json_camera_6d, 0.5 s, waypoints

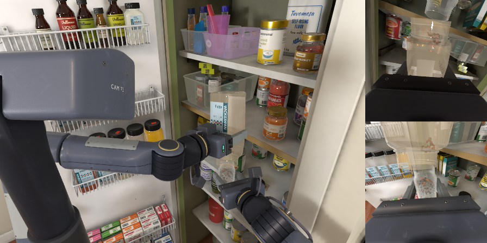R 128 160 670, -28 -28 92, 96 -17 24, 48. L 133 28 611, 74 -24 63, -67 -14 73, 69. Camera 1648, -4 -88 -47
{"right": {"position": [0.128, 0.160, 0.670], "rotation": [-0.086, -0.945, -0.314, 0.956, -0.167, 0.241], "gripper": 0.048}, "left": {"position": [0.133, 0.028, 0.611], "rotation": [0.083, 0.961, 0.263, -0.672, -0.141, 0.727], "gripper": 0.069}}

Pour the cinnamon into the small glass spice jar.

{"right": {"position": [0.127, 0.160, 0.670], "rotation": [-0.086, -0.945, -0.315, 0.956, -0.167, 0.241], "gripper": 0.043}, "left": {"position": [0.132, 0.033, 0.604], "rotation": [0.091, 0.936, 0.340, -0.664, -0.198, 0.721], "gripper": 0.060}}
